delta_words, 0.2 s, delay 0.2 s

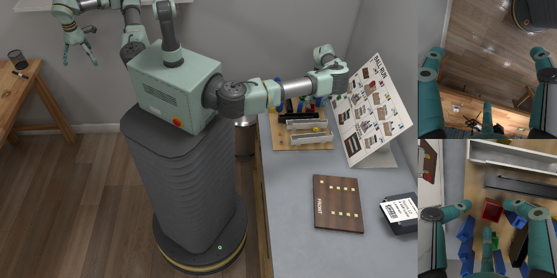R 410 1096 1105, -3 98 -17, -93 4 37, 59, tips 0 -38 146, 33 19 147, -33 19 147. L -642 891 1269, 0 100 0, 81 0 -58, 142, tips 0 82 147, 71 -41 147, -71 -41 147. Base. Camera 1170, -5 77 64, 100 7 0

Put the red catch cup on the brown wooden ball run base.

R right 1 down 33 tipaway 0 open 1t500500500i500500499m500500499 L right 0 tipaway 0
